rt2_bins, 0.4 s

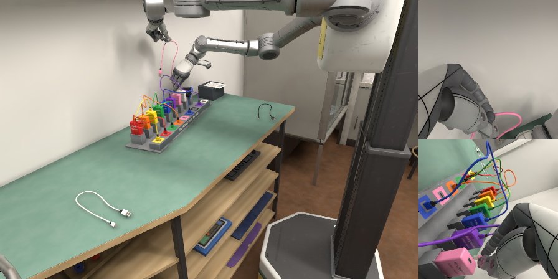R 781 -185 958, 50 13 -85, -1 99 14, 0, tips 17 42 133, 18 57 135, 7 48 67, -11 46 60. L 793 -170 1184, -21 -53 -82, -93 37 0, 0, tips 19 -47 124, 20 -57 125, 7 -48 68, -11 -46 60. Base. Camera 151 986 1373, 32 -82 -48, -94 -34 -4

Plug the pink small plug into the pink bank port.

0 129 128 122 131 137 132 254 128 128 128 128 128 128 128 128 128 128 128 128 129 127 124 128 128 128 255 128 127 128 128 128 128 128 128 128 128 128 128 128 128 128
